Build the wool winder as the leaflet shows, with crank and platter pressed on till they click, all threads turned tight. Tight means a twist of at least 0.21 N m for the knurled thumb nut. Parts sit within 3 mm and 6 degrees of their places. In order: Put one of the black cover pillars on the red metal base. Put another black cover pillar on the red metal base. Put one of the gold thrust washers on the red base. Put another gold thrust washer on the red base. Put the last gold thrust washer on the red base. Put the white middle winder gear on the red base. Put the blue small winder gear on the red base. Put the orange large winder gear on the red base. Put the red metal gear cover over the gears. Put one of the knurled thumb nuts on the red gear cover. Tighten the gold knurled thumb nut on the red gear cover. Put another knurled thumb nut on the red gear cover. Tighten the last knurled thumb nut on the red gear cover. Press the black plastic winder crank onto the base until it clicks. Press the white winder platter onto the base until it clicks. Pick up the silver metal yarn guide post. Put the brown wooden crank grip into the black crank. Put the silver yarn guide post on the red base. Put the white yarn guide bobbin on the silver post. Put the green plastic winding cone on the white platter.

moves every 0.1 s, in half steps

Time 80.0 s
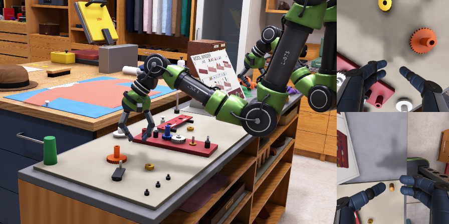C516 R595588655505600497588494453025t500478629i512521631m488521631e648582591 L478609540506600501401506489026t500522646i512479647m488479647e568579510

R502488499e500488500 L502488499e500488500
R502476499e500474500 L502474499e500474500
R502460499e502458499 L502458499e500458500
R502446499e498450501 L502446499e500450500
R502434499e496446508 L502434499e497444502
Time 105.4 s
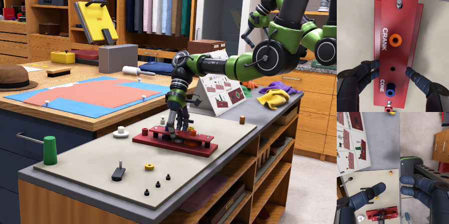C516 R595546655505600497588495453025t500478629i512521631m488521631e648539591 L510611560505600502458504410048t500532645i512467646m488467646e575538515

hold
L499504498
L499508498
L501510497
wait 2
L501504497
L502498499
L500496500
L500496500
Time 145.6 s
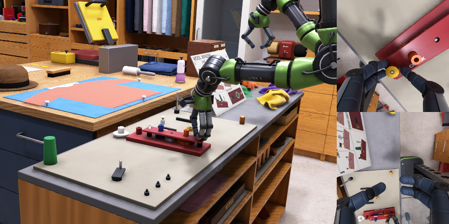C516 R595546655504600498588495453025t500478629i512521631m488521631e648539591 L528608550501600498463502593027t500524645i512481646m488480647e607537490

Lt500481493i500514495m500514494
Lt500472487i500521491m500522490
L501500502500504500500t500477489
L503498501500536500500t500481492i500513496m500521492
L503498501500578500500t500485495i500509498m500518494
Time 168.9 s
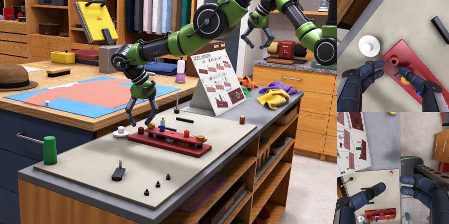C516 R594546656505600497588495453025t500478629i512521631m488521631e648539590 L479607575496600499598504519029t500521645i512474647m488474647e534516532

L546502482t500509501
L538502467t500509501
L523502456
L506500455
L488500460t500499500
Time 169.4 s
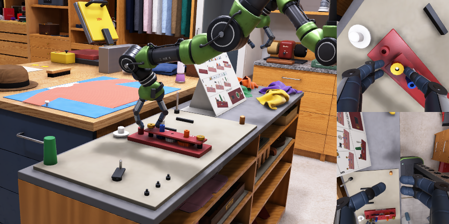C516 R595546655504600497588495453025t500478629i512521631m488521631e648539590 L486607569496600500598504520040t500531646i512474647m488474647e543524527

L475500469t500497500
L466500482t500496500
L462498496
L463498513t500495499
L467496529t500494499
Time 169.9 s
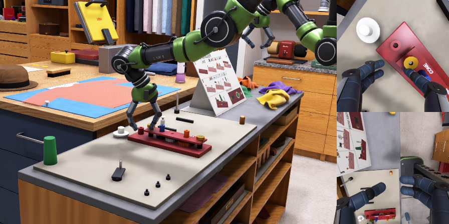C516 R595546655504600498588495453025t500478629i512521631m488521631e648539590 L480608565497600499598503519039t500531646i512474647m488474647e536520527

L478496543t500494499
L495496554t500497500
L518500546
L533500536t500504501
L545500518t500506501
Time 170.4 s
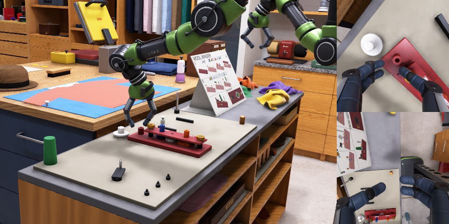C516 R594546655505600497588495453025t500478629i512521631m488521631e648539590 L478607574497600499598504519030t500521644i512474647m488474647e532515533

L550500500t500507501
L547502481t500508502
L538502467t500508502
L523502456t500506501
L506500455
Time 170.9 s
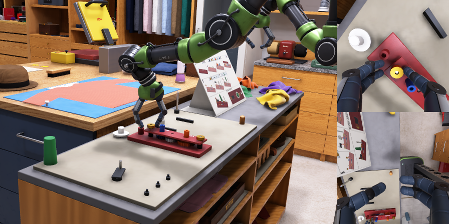C516 R595546655504600497588495453025t500478629i512521631m488521631e648539590 L485607571496600499598504520039t500530646i512474647m488474647e542523528

L489500462t500499500
L476500468t500497499
L466500482t500496499
L462498496t500496499
L461496514t500495499
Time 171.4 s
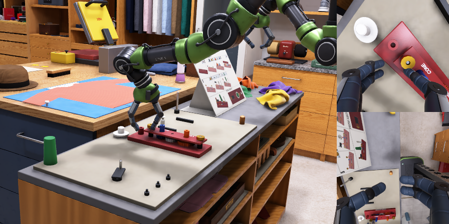C516 R595546655505600497588495453025t500478629i512521631m488521631e648539590 L481608565497600499598503519039t500531646i512474647m488474647e538521526

L467496529t500494499
L478496543
L496498553
L518500546
L535500535t500504501
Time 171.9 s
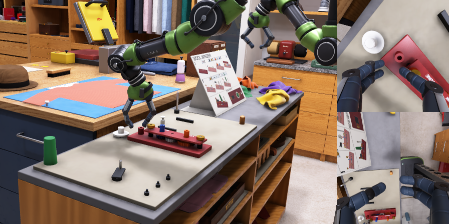C516 R594546655505600498588495453025t500478629i512521631m488521631e648539590 L477608572497600499598503519030t500521644i512474647m488474647e530513532

L545500518t500505502
L550500500t500507502
L547500481t500508502
L540502469t500508501
L526502471t500506501
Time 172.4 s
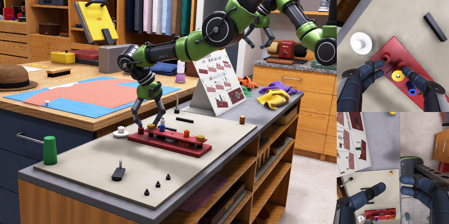C516 R595546655504600497588495453025t500478629i512521631m488521631e648539590 L485608573496600500598504520038t500529646i512474647m488474647e540522529

Lt500502500
L504500492t500499500
Lt500497499
hold
hold
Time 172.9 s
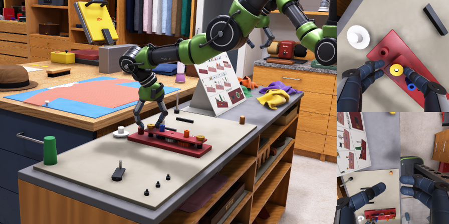C516 R594546655505600497588495453025t500478629i512521631m488521631e648539590 L486608571497600499598503519038t500529646i512474647m488474647e542523528

Lt500498500
L502498496
L500498486t500498500
L495498474
L485500467
